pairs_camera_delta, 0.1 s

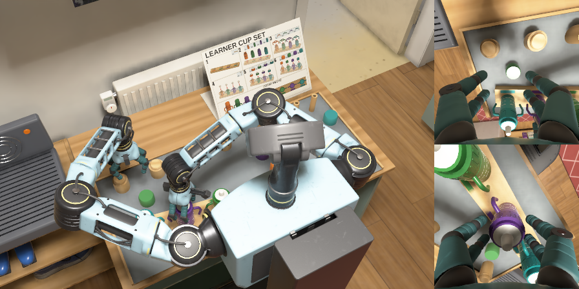R -105 198 1438, 3 59 81, -24 79 -57, 61, tips 19 -39 131, 19 39 131, -19 39 131, -19 -39 131. L -279 78 1473, 3 59 81, 96 -25 15, 60, tips 19 38 131, 19 -39 131, -19 -38 131, -19 38 131. Base. Camera 1403, -3 -59 -81

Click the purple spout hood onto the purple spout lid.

R: position x=+0 y=-3 z=-4 grip=-1 thumb thumb_x=+0 thumb_y=+0 thumb_z=+0 index index_x=+0 index_y=+0 index_z=+0 middle middle_x=+0 middle_y=-1 middle_z=+0 ring ring_x=+0 ring_y=+0 ring_z=+0 | L: position x=+0 y=+0 z=+0 thumb thumb_x=+0 thumb_y=+1 thumb_z=+0 index index_x=+0 index_y=+0 index_z=+0 middle middle_x=+0 middle_y=+0 middle_z=+0 ring ring_x=+0 ring_y=+0 ring_z=+0 | base forward=+0 left=+0 turn_left=+0.0
